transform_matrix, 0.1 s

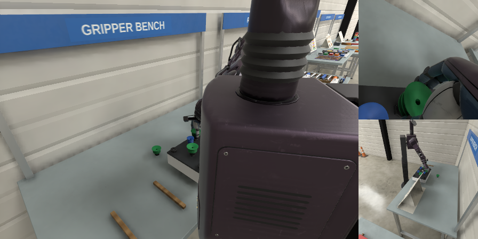R 205 -544 144, 0 0 -100, 36 -93 0, 33, tips 12 15 104, 21 60 105, 4 60 105, -9 36 47, -18 35 43. Base. Camera 101 228 635, 20 -86 -47, -98 -22 -3
matrix: 0.932 0.362 -0.002 0.205 0.362 -0.932 -0.001 -0.544 -0.003 0.000 -1.000 0.144; gripper: 0.033; thumb: 0.012 0.015 0.104; index: 0.021 0.060 0.105; middle: 0.004 0.060 0.105; ring: -0.009 0.036 0.047; little: -0.018 0.035 0.043
base: 0.000 0.000 0.000

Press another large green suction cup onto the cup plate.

matrix: 0.932 0.363 -0.003 0.205 0.363 -0.932 0.000 -0.543 -0.003 -0.001 -1.000 0.143; gripper: 0.019; thumb: 0.012 0.020 0.103; index: 0.020 0.057 0.104; middle: 0.004 0.057 0.104; little: -0.018 0.035 0.042
